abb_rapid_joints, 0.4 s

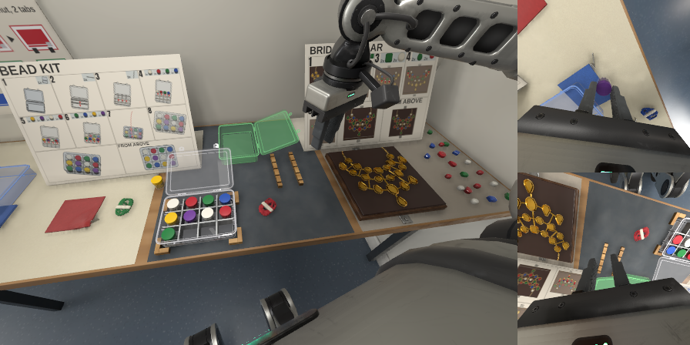R joints 107 71 -95 123 -79 96 -139, 351 -279 174, 0 0 -100, -20 98 0, 26. L joints 98 54 -118 51 -72 77 -157, 515 504 61, 0 0 -100, -49 87 0, 26. Torso joints 310. Base. Head -23 49. Camera 112 -31 430, 61 -26 -75, -39 -92 0
T_ROB_R: MoveAbsJ [107.1,70.6,-94.7,123.0,-78.8,96.3,-138.7], vmax, fine, tool0;
T_ROB_R: g_MoveTo 25.8;
T_ROB_L: MoveAbsJ [98.2,54.4,-118.0,51.1,-72.2,76.7,-157.4], vmax, fine, tool0;
T_ROB_L: g_MoveTo 26.5;
Set_torso [309.5];
Set_base [0.0,0.0,0.0];
Set_head [-23.2,48.7];

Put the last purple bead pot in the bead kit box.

T_ROB_R: MoveAbsJ [107.1,70.5,-94.7,123.0,-78.7,96.4,-138.7], vmax, fine, tool0;
T_ROB_L: MoveAbsJ [107.6,60.3,-120.0,73.7,-75.2,78.1,-151.1], vmax, fine, tool0;
T_ROB_L: g_MoveTo 21.5;
Set_base [-0.1,0.0,0.0];
